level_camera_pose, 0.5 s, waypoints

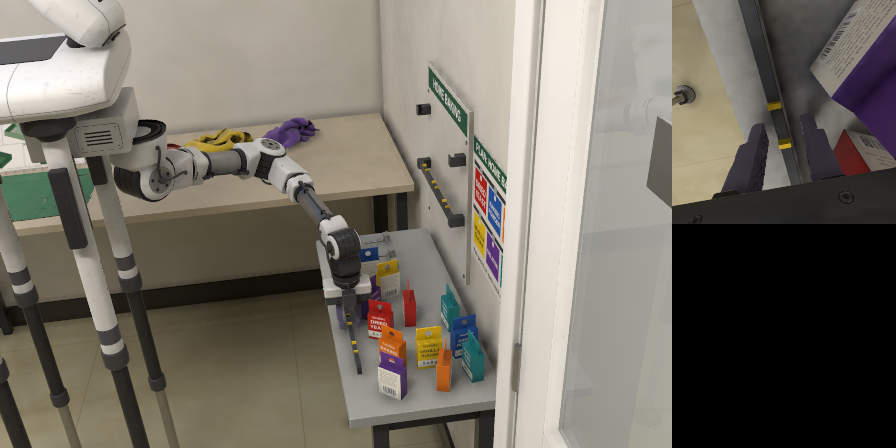R -40 1070 1436, 0 100 0, 99 0 12, 30. Base. Camera 1093, -3 48 87, 100 7 0
R490768609500600500599500512030 B500500500

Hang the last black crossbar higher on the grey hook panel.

R490768609500600500599500512003
